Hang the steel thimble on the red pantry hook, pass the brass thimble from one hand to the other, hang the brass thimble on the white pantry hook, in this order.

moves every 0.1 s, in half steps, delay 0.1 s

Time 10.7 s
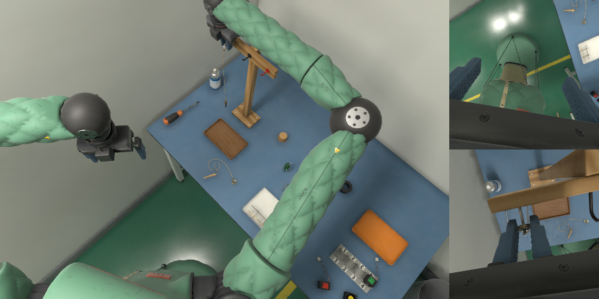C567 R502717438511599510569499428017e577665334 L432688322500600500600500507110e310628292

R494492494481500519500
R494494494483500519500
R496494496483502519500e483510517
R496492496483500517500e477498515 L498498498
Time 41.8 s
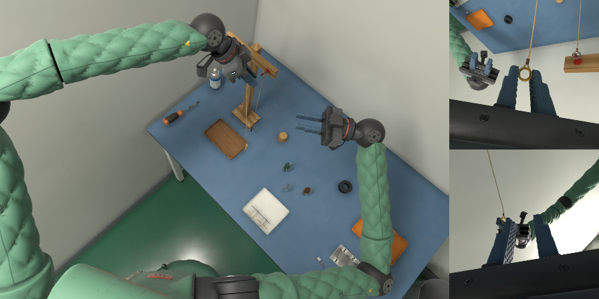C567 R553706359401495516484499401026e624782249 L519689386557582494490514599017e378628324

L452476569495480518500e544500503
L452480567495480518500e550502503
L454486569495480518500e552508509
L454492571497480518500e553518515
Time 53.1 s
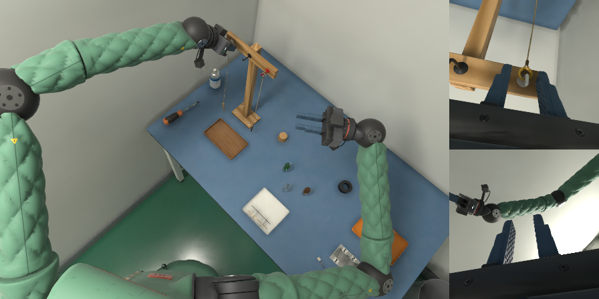C567 R553706359401495516484499401026e624782249 L504718440549575546431501572036e382642335

hold
L494492496502500500524
L492484494
L489470487
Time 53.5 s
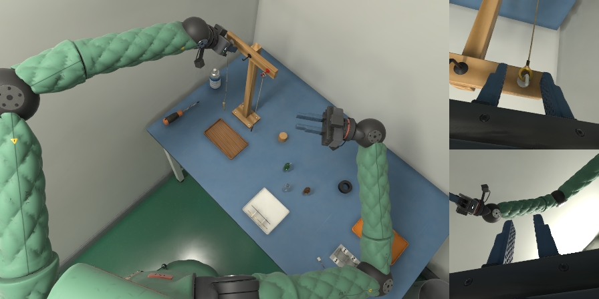C567 R553706359401495516484499401026e624782249 L504718440548574546431500572060e382641335

L483456481
L475442477
L472432472
L472428472
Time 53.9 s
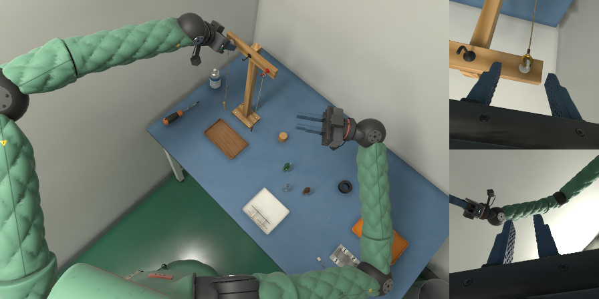C567 R553706359401495516484499401026e624782249 L500709436548574546431500572060e376635330

L473432474
L477440477
L481454481e496494494
L487464485
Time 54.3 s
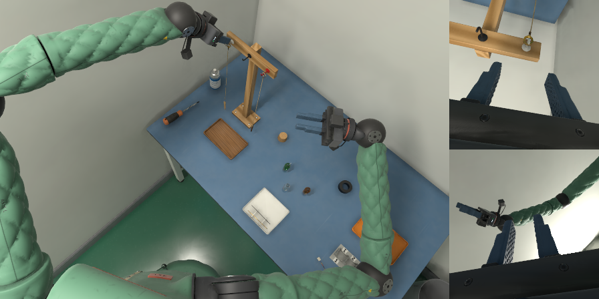C567 R553706359401495516484499401026e624782249 L495696432549574546431500572060e371630325

L491476489
L492486492
hold
hold
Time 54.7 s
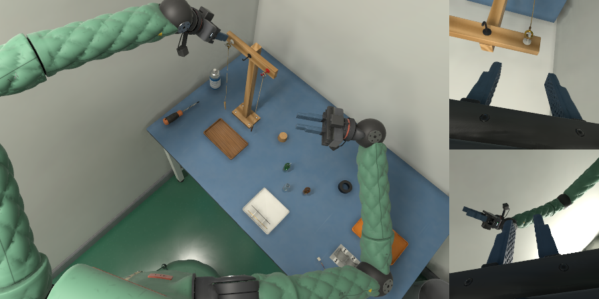C567 R553706359401495516484499401026e624782250 L494692430548574546431500572060e370629324

hold
hold
hold
hold
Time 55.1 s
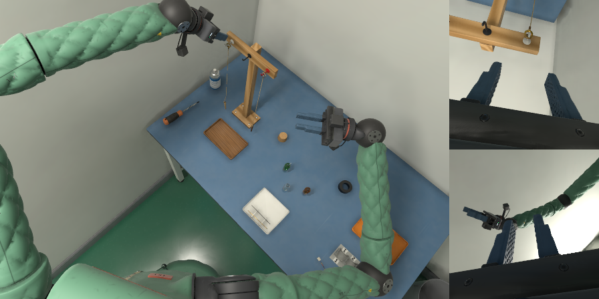C567 R553706359401495516484499401026e624782250 L494692430548574546431500572060e370629324

hold
hold
hold
hold
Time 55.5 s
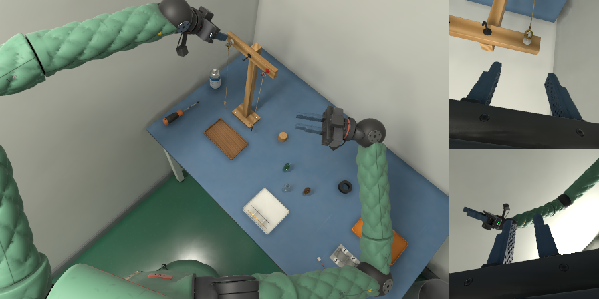C567 R553706359401495516484499401026e624782249 L494692430548574546431500572060e370629324

hold
hold
hold
hold
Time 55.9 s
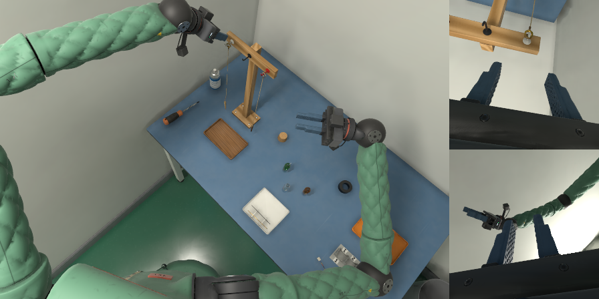C567 R553706359401495516484499401026e624782249 L494692430548574546431500572060e370629324

hold
hold
hold
hold
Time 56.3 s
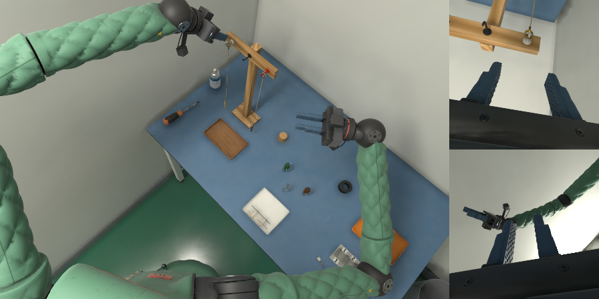C567 R553706359401495516484499401026e624782249 L494692430548574546431500572060e370629324

hold
hold
hold
hold
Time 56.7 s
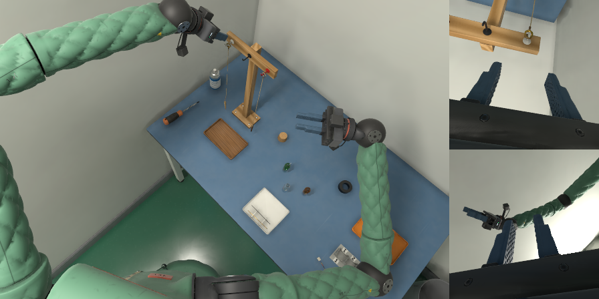C567 R553706359401495516484499401026e624782249 L494692430548574546431500572060e370629324

done
